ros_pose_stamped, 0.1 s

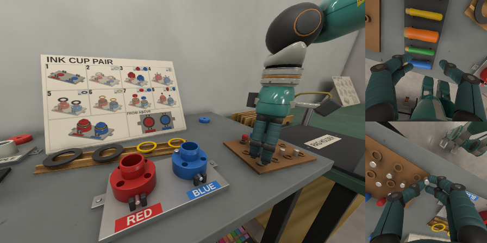R 337 -291 47, -3 5 -100, -48 88 6, 1, tips 0 -10 145, 12 11 147, -12 5 145. L 396 248 114, -1 2 -100, 29 -96 -2, 53, tips 0 36 146, 12 -35 146, -12 -35 146. Base. Head -23 20. Camera 193 -37 209, 86 -37 -34, -40 -92 0
right_pose: {position: {x: 0.3373, y: -0.2909, z: 0.0472}, orientation: {x: 0.247, y: -0.968, z: -0.029, w: 0.010}}
right_gripper: {position: 0.0008}
right_thumb: {thumb_x: 0.0000, thumb_y: -0.0099, thumb_z: 0.1454}
right_index: {index_x: 0.0115, index_y: 0.0113, index_z: 0.1473}
right_middle: {middle_x: -0.0115, middle_y: 0.0048, middle_z: 0.1447}
left_pose: {position: {x: 0.3959, y: 0.2481, z: 0.1144}, orientation: {x: -0.989, y: -0.148, z: 0.002, w: 0.011}}
left_gripper: {position: 0.0535}
left_thumb: {thumb_x: 0.0000, thumb_y: 0.0358, thumb_z: 0.1456}
left_index: {index_x: 0.0115, index_y: -0.0351, index_z: 0.1462}
left_middle: {middle_x: -0.0115, middle_y: -0.0345, middle_z: 0.1464}
base: {forward: 0.0000, left: 0.0000, turn_left: 0.000}
head: {pan: -0.408, tilt: 0.350}

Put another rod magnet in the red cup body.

right_pose: {position: {x: 0.3399, y: -0.2813, z: 0.0825}, orientation: {x: 0.247, y: -0.968, z: -0.029, w: 0.009}}
right_gripper: {position: 0.0000}
right_thumb: {thumb_x: 0.0000, thumb_y: -0.0045, thumb_z: 0.1428}
right_index: {index_x: 0.0115, index_y: 0.0038, index_z: 0.1447}
right_middle: {middle_x: -0.0115, middle_y: 0.0049, middle_z: 0.1446}
left_pose: {position: {x: 0.3959, y: 0.2482, z: 0.1144}, orientation: {x: -0.989, y: -0.148, z: 0.002, w: 0.011}}
left_gripper: {position: 0.0533}
left_thumb: {thumb_x: 0.0000, thumb_y: 0.0364, thumb_z: 0.1455}
left_index: {index_x: 0.0115, index_y: -0.0357, index_z: 0.1462}
left_middle: {middle_x: -0.0115, middle_y: -0.0347, middle_z: 0.1464}
base: {forward: 0.0000, left: 0.0002, turn_left: 0.000}
head: {pan: -0.406, tilt: 0.350}
